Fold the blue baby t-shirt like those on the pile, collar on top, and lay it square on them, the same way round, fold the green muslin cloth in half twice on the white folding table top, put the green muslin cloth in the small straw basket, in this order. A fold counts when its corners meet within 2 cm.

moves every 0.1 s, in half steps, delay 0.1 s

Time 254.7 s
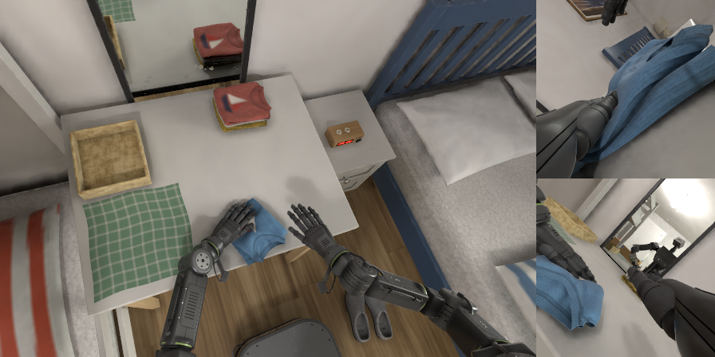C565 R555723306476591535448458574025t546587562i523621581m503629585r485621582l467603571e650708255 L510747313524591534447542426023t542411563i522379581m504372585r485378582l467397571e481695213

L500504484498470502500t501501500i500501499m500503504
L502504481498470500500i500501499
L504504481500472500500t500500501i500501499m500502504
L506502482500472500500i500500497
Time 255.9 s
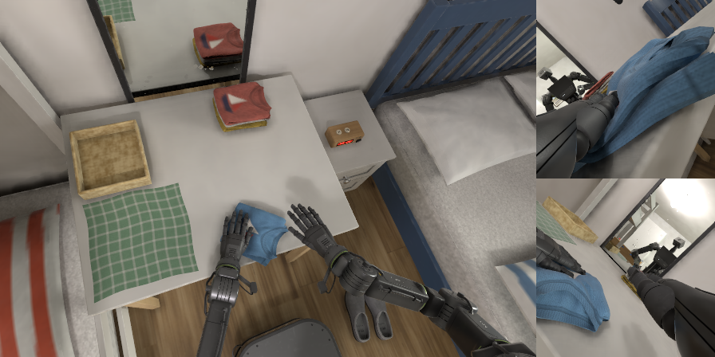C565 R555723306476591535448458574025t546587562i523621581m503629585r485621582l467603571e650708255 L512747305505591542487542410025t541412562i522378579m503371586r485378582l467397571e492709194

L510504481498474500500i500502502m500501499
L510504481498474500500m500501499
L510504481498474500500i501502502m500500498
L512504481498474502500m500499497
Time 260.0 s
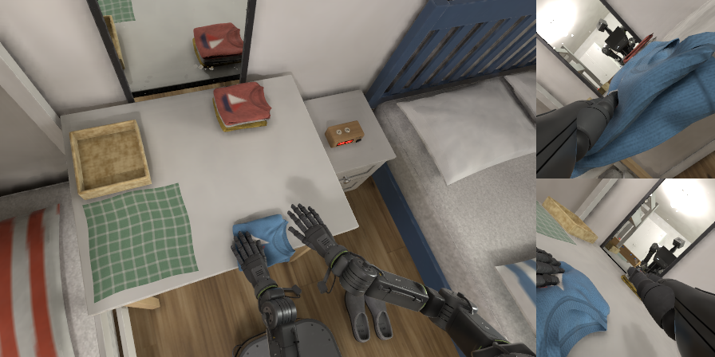C565 R556723306476591535448458574025t546587562i523621581m503629585r485621582l467603571e650708255 L522747292480590538539543419023t541411562i523380582m503372587r485378582l467397571e547717182

R500498492500500502500 L500494500t500499500i500501501m500501501
R503498485503502505500 L500484498t500499500i500502501e482504500
R504496474506504509500 L500468498i500502501e467506499
R505496466507504515500 L497454497t501501500i500502500m501500500e452510498
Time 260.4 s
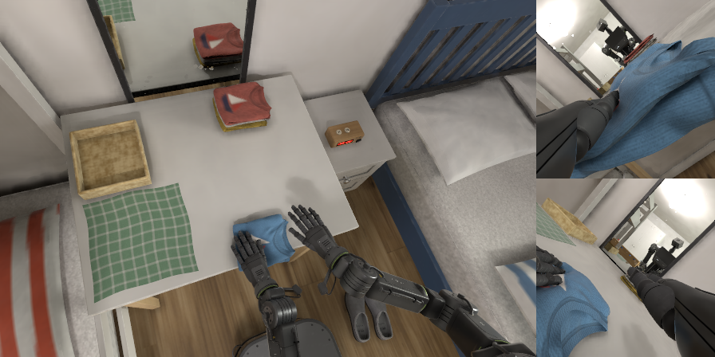C565 R556723305475590536449456574025t546587562i523621581m503629585r485621582l467603571e651709254 L522745292480590538539543418021t541411562i522382585m503373587r485378582l467397571e547717182

R502496456511506520500 L494440493t503501500i500497495m500499499e438510500
R503500450514506524500 L491432488504502499500t505501500m500498498e437508494
R501500451516508525500 L486436476509510496500t504501500i500496496
R498502455515508523500 L482444465517516494500t503501500i500499500
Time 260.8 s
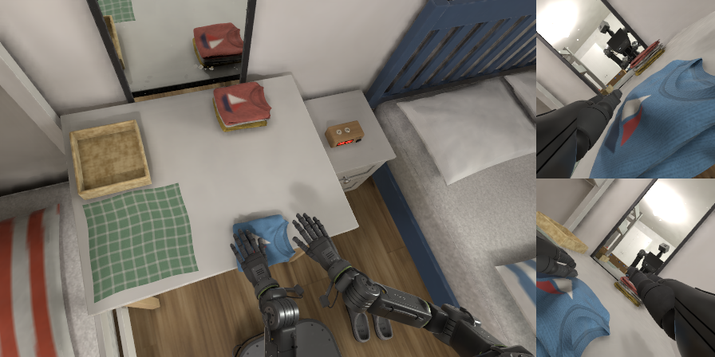C565 R556722299467585541456448573025t547587562i523621581m503629585r485621582l467603571e653711245 L521737292480590538539543418023t544412562i522381582m504372586r485378582l467397571e538719181

R496502464513508522500 L481458459523520493500i500500501
R495504470512506518500 L482466457527520492500
R495506477510504516500 L484474458529522491500
R495506477509504514500 L486480458529522493500
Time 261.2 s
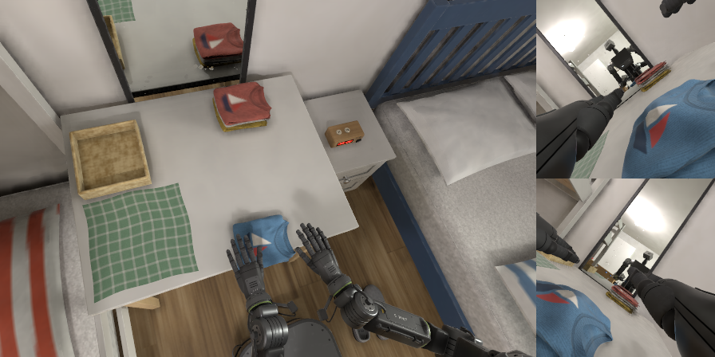C565 R556722292458576550467436570025t547587562i523621581m503629585r485621582l467603571e653714233 L518728285489585552531552421025t547413562i522380582m504371585r485378582l467397571e527718172

R495504477511504514500 L491486459529520493500i500500499
R494504473513502513500 L497490458530518495500
R492508467518502514500 L503496458530516497500
R491510461520500514500 L509500459533514499500
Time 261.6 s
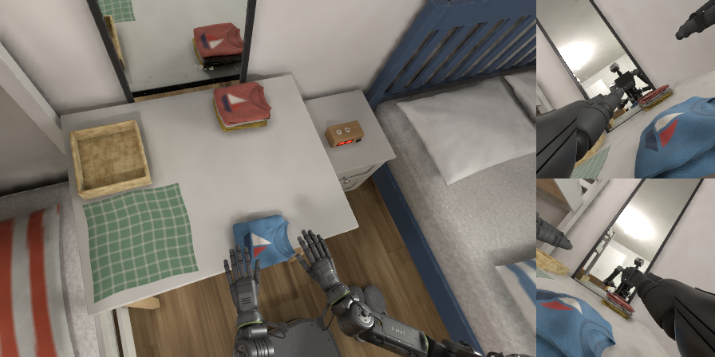C565 R554723289454570555473430567025t547587562i523621581m503629585r485621582l467603571e652715225 L517726280497576565525563427025t547413562i522380582m504371585r485378582l467397571e520714160

R488516458522500514500 L514506460533514501500
R486518456522498514500 L515508460533512501500i500500501
R484520456524496515500 L517512459533510501500
R484520456524496515500 L517516459533508503500
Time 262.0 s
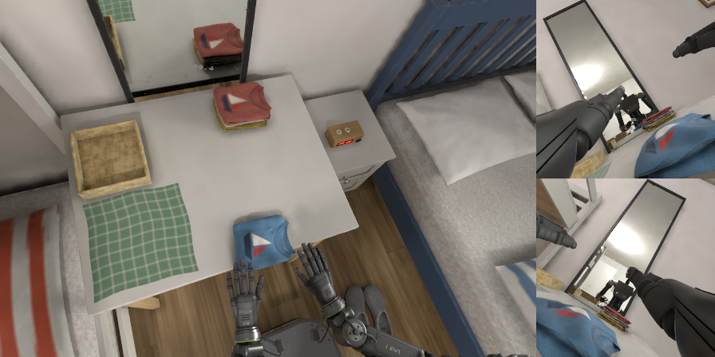C565 R553725283449559562480421558025t547587562i523621581m503629585r485621582l467603571e651715216 L519726273503563578519576438025t547413562i522380581m504371585r485378582l467397571e524711151

R485520460523496513500 L514518464531508503500
R486518466519496510500 L513518468528506504500
R488514472516496507500 L511514477521504501500i500500499
R491510479512496506500 L508512482515502501500
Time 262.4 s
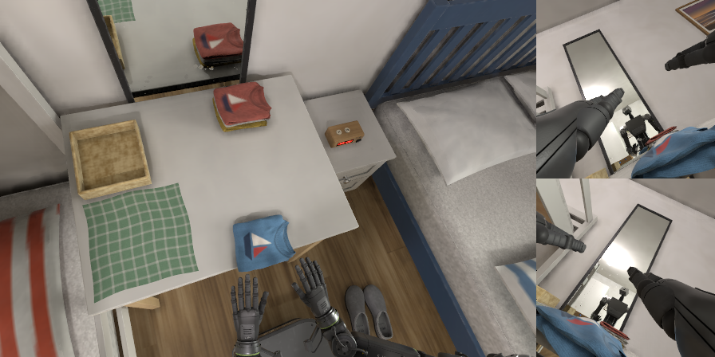C565 R550728276443545569485412545025t547587562i523621581m503629585r485621582l467603571e650716218 L522728267506546588515587453025t547413562i522380582m504371585r485378582l467397571e533709148

R495506487 L506508488508500500500
L503504495504500501500
hold
R500500500
